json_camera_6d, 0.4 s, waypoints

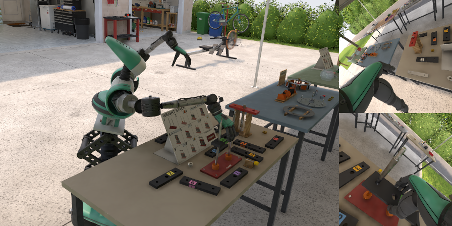R 304 128 1694, -4 91 41, 83 26 -50, 50, tips 15 17 124, 21 83 126, 4 81 126, -12 80 121, -28 78 109. L 81 -338 2195, -6 93 37, -99 -2 -11, 96, tips 15 12 123, 21 -106 124, 4 -106 125, -13 -107 122, -28 -104 102. Base. Camera 907, 5 -93 -37
{"right": {"position": [0.304, 0.128, 1.694], "rotation": [0.564, -0.318, 0.762, 0.825, 0.259, -0.502], "gripper": 0.050, "thumb": [0.015, 0.017, 0.124], "index": [0.021, 0.083, 0.126], "middle": [0.004, 0.081, 0.126], "ring": [-0.012, 0.080, 0.121], "little": [-0.028, 0.078, 0.109]}, "left": {"position": [0.081, -0.338, 2.195], "rotation": [0.094, 0.372, -0.924, -0.994, -0.016, -0.108], "gripper": 0.096, "thumb": [0.015, 0.012, 0.123], "index": [0.021, -0.106, 0.124], "middle": [0.004, -0.106, 0.125], "ring": [-0.013, -0.107, 0.122], "little": [-0.028, -0.104, 0.102]}, "base": [0.000, 0.000, 0.000]}

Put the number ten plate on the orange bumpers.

{"right": {"position": [0.298, 0.214, 1.729], "rotation": [0.563, -0.320, 0.762, 0.826, 0.257, -0.502], "gripper": 0.035, "thumb": [0.016, 0.054, 0.112], "index": [0.020, 0.061, 0.122], "middle": [0.004, 0.068, 0.123], "ring": [-0.013, 0.074, 0.121], "little": [-0.028, 0.078, 0.109]}, "left": {"position": [0.080, -0.339, 2.196], "rotation": [0.094, 0.370, -0.924, -0.994, -0.014, -0.107], "gripper": 0.096, "thumb": [0.015, 0.012, 0.123], "index": [0.021, -0.106, 0.124], "middle": [0.004, -0.106, 0.125], "ring": [-0.013, -0.107, 0.122], "little": [-0.028, -0.104, 0.102]}, "base": [0.000, 0.000, 0.000]}
